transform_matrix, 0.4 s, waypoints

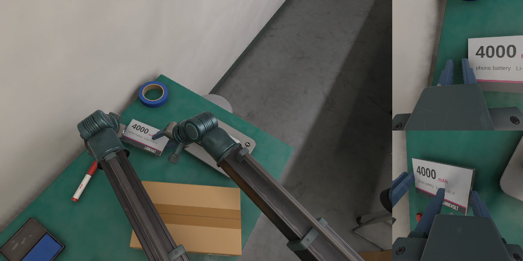R 828 327 823, 32 45 -84, -48 -69 -55, 45. L 914 458 815, 50 -8 -86, -48 -86 -20, 14. Camera 460 313 1545, 47 -13 -87, -19 -98 4
right matrix: 0.819 -0.478 0.319 0.828 -0.574 -0.685 0.448 0.327 0.004 -0.550 -0.835 0.823; gripper: 0.045
left matrix: 0.725 -0.478 0.496 0.914 -0.511 -0.856 -0.078 0.458 0.462 -0.197 -0.865 0.815; gripper: 0.014

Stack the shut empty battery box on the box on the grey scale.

right matrix: 0.818 -0.474 0.326 0.830 -0.575 -0.678 0.458 0.331 0.004 -0.562 -0.827 0.855; gripper: 0.044
left matrix: 0.725 -0.483 0.492 0.912 -0.509 -0.856 -0.090 0.453 0.465 -0.185 -0.866 0.845; gripper: 0.016
